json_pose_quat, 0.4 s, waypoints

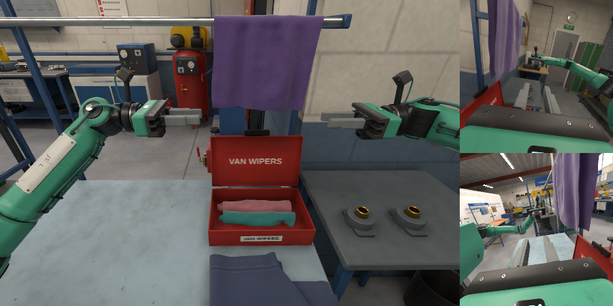R 603 -231 426, -2 100 0, 100 2 0, 30. L 602 76 434, 0 -100 1, -100 0 -1, 30. Base. Head 0 30. Camera 145 -1 606, 86 0 -50, 0 -100 0
{"right": {"position": [0.603, -0.231, 0.426], "rotation": [0.506, -0.493, -0.505, -0.497], "gripper": 0.030}, "left": {"position": [0.602, 0.076, 0.434], "rotation": [0.499, 0.498, -0.499, 0.505], "gripper": 0.030}, "base": [0.000, 0.000, 0.000], "head": [-0.001, 0.525]}

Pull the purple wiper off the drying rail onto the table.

{"right": {"position": [0.664, -0.231, 0.426], "rotation": [0.504, -0.496, -0.502, -0.499]}, "left": {"position": [0.664, 0.075, 0.435], "rotation": [0.499, 0.498, -0.495, 0.508]}, "head": [-0.001, 0.527]}
